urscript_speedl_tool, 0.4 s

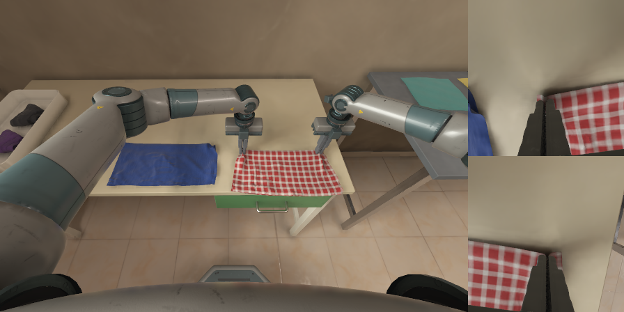R 348 671 496, 0 100 0, 100 0 -1, 2. L 34 672 496, 0 100 -1, 100 0 -1, 2. Base. Head 0 55. Camera 1501, 0 82 57, 100 0 0

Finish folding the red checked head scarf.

speedl(in_tool([0.071, -0.001, 0.012, 0.00, 0.00, 0.00]), a=5) # right
rq_move(255) # right
speedl(in_tool([0.072, 0.000, 0.014, 0.00, 0.00, 0.00]), a=5) # left
rq_move(255) # left
set_base([0.000, 0.000, 0.000])
set_head([0.00, 0.00])
